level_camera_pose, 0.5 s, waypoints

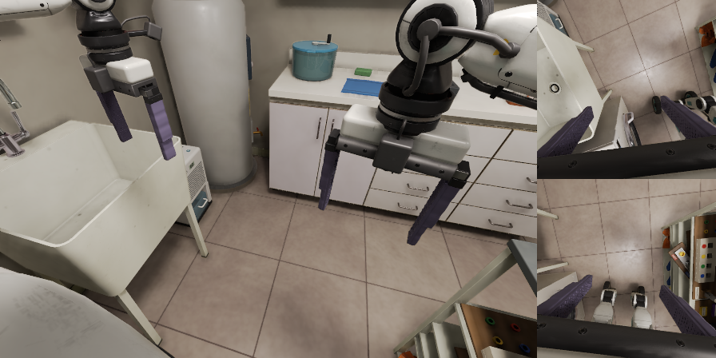R 155 291 251, 0 100 0, 87 0 -50, 128. L -260 267 433, 0 100 0, 87 0 -50, 128. Base. Head 30 40. Camera 489, 0 65 76, 100 0 0
R539573313500600500587500450128 L435567358500600500587500450128 B500500500 E500500

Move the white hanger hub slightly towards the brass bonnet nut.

B561500501
